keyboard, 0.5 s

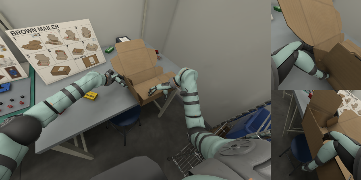R 172 481 350, -7 99 -15, -96 -3 29, 81, tips 14 -8 103, 18 89 104, 4 89 105. L -22 447 420, 87 50 -8, 7 -27 -96, 77, tips 14 4 104, 17 -86 105, 3 -86 105. Base. Head -22 40. Camera 1296, 6 77 63, 100 -7 0

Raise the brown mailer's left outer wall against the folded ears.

R> thumb 0 1 0 L> d20 r13 s23 i2 q5 j1 x14 thumb -3 -8 1 index 0 5 1 middle 0 1 0
